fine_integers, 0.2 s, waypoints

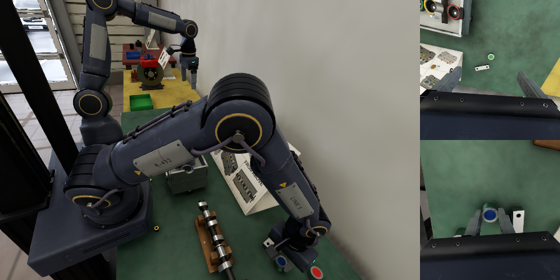R 451 -461 34, 0 0 -100, -13 99 0, 32. L 471 280 318, 0 0 -100, 0 100 0, 110. Base. Camera 122 -570 629, 41 71 -58, 88 -46 5
45120,-46129,3402,-1986,31335,5,3154,47063,27984,31813,-1,-31394,-20,11000,0,0,0

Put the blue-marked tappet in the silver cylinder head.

44984,-45739,5507,-2670,31294,16,1894,47058,27996,31818,0,-31404,-24,11000,12,0,0
